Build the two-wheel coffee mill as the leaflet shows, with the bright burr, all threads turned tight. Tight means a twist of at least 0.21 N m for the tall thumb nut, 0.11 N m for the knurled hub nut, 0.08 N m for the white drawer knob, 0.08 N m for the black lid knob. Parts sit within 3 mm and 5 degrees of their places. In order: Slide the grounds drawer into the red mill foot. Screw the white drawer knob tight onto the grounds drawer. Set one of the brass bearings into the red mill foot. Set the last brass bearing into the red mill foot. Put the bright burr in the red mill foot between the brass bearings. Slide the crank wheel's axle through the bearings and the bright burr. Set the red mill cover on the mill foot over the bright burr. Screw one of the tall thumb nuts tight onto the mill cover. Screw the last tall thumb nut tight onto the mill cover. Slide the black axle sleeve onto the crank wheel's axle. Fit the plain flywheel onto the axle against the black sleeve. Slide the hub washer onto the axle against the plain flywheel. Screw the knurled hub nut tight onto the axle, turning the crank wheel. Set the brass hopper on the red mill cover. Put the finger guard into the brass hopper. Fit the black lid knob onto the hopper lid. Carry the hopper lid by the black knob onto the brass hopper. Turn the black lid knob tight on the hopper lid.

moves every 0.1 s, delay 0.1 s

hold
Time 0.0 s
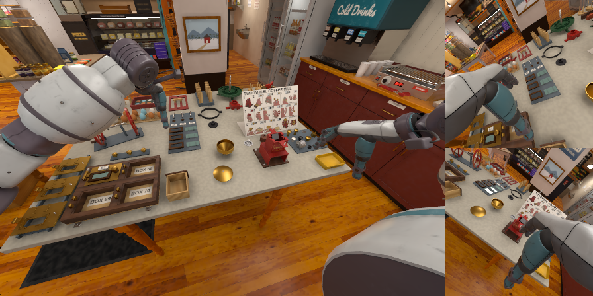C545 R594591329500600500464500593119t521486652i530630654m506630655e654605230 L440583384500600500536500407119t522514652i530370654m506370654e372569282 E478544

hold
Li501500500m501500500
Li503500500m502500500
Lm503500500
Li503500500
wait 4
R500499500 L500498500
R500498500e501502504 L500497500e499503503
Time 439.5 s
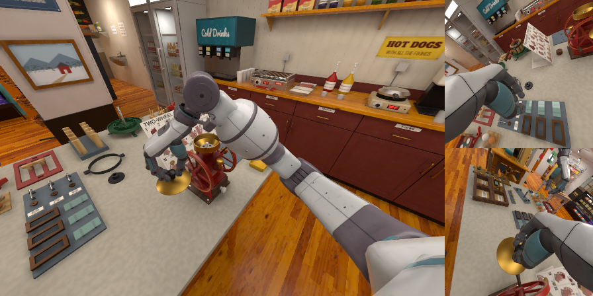C538 R463580329502600501405503469015t522540653i534573654m508577655e569602334 L352567313499600500481499402014t522459654i534425655m509425655e335543179 E478537

R516450529499462499500t501526491m500484493e504430528
R516449530499462499500e502425525
R517452531499461500500e500427519
R519460533499461500500e497431514
R519471533500464500500e497440509
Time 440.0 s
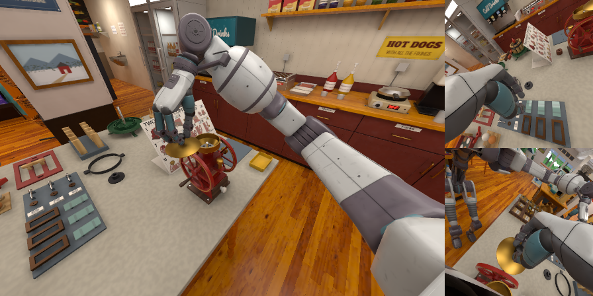C538 R473555345501600502450502414015t522540653i534573654m509577655e571562348 L352567313499600500481499402014t522459654i534425655m509425655e335543179 E478537

R518486532500469499500e499455505
R517496530500473499500e501457503
R517504530500474499500e509447500
R518507531501474499500e514434496
R519510530501476500500e512433493
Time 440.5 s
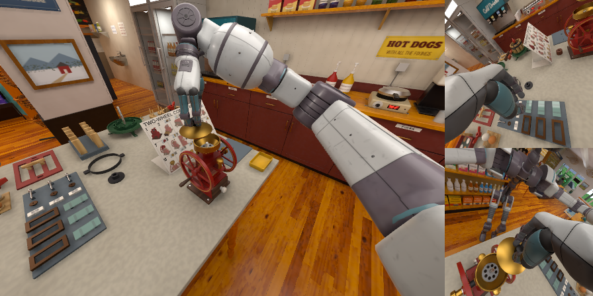C538 R482553359501600502497502400015t522540653i534573654m509577655e573536349 L352567313499600499481499402014t522459654i534425655m509425655e335543179 E478537

R516511524501481500500e506448493
R511511517501487500500e501466495
R505511508e501483497
R501510502e502491498
R500510499500500500500t500526490m499484492e503499499
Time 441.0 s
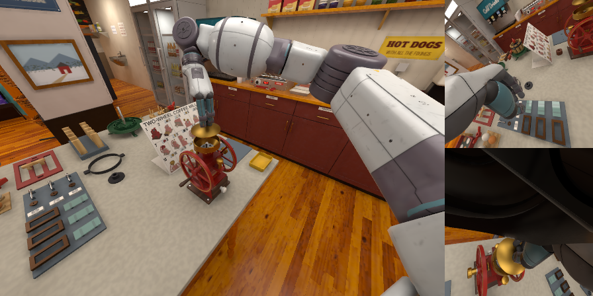C538 R487559367500600502517502401015t522540653i534573654m509577655e575521346 L352567313499600499481499402014t522459654i534425655m509425655e335543179 E478537

R500508499e501500500
R500509499
R500507500
R499504500
R500502500
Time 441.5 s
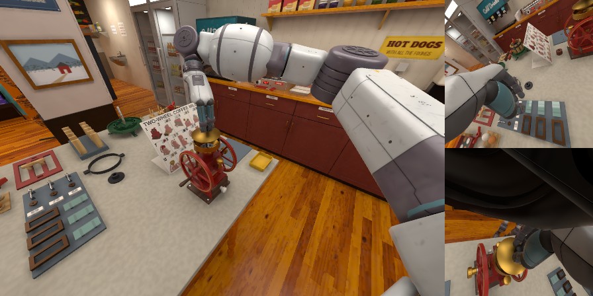C538 R486563367500600502517502401015t521540653i534573654m509577655e575522347 L352567313499600500481499402014t522459654i534425655m509425655e335543179 E478537

hold
hold
hold
R500500500
R501502500499500500500
R501504501
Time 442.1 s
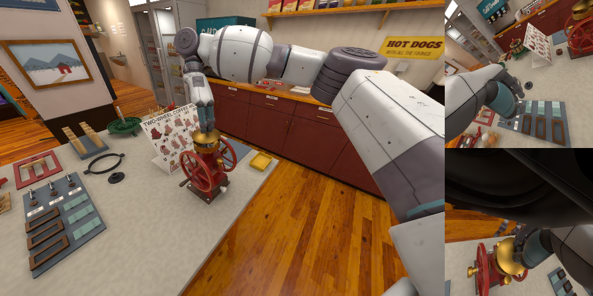C538 R486564367500600502517502401015t521540653i534573654m509577655e575522347 L352567313499600500481499402014t522459654i534425655m509425655e335543179 E478537

R501505501
R500505500
R500505499
R500505499
R500505500
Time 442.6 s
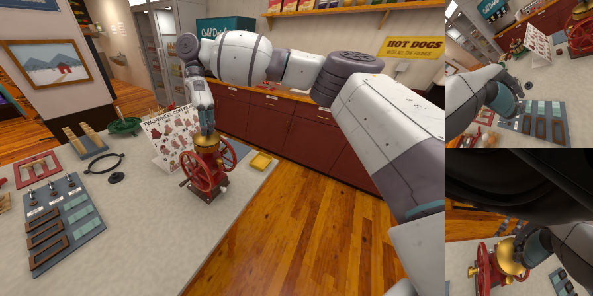C538 R487568367500600501517501401015t521540653i534573654m509577655e576524347 L352567313499600500481499402014t522459654i534425655m509425655e335543179 E478537

R500504500
R500504500
R500503499
hold
R500499500
hold
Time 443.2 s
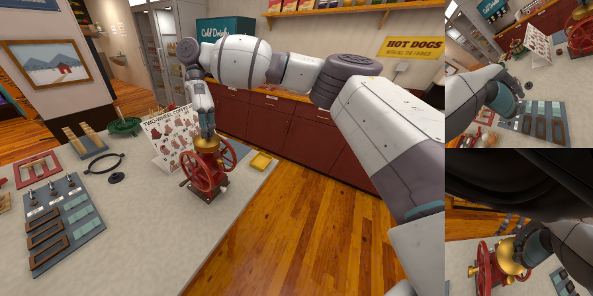C538 R487569367500600501517501401015t521539653i534573654m509576654e576526347 L352567313499600500481499402014t522459654i534425655m509425655e335543179 E478537

R500499500
hold
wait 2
R500499499500520500500t500524492i498491497m499485493
R500500499500541500500t499520494i498493497m500487494e534502493
R502500499500553500500t498517495i498494498m500488495
